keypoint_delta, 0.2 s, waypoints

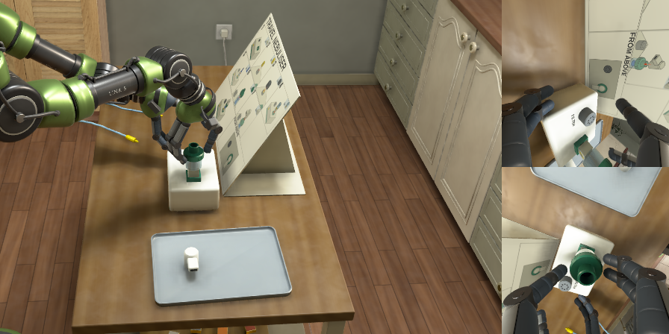R -77 835 1181, -3 100 -2, -82 -4 -57, 52, tips 0 -35 145, 12 34 146, -12 34 146. L -100 883 1317, 65 76 -7, 76 -65 0, 90, tips 0 54 146, 12 -54 146, -12 -53 146. Base. Camera 980, 4 59 80, 100 -6 0

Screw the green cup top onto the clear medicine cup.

R500501499491499493507499506t500507500i500495500m500495500 L500500500503496500496502500t500500499i500500500m500500500 B500500500
